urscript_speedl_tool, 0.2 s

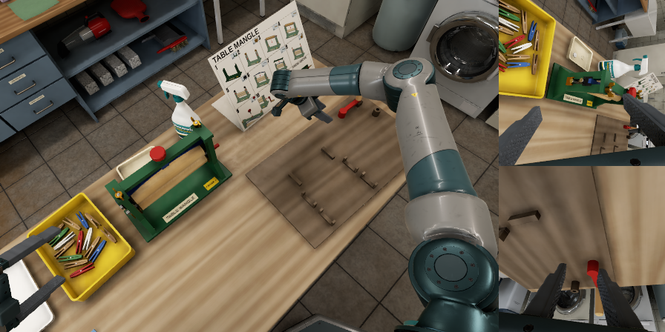R 230 892 705, 61 77 19, -29 0 96, 49. L -455 694 166, 25 62 74, 20 -79 58, 128. Base. Camera 994, -3 87 49, 100 4 0

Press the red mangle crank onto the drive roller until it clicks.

speedl(in_tool([-0.059, 0.022, 0.175, -0.61, -0.24, -0.70]), a=5) # right
rq_move(157) # right
speedl(in_tool([0.000, 0.000, 0.000, 0.00, 0.00, 0.00]), a=5) # left
rq_move(0) # left
set_base([0.000, 0.000, 0.00])
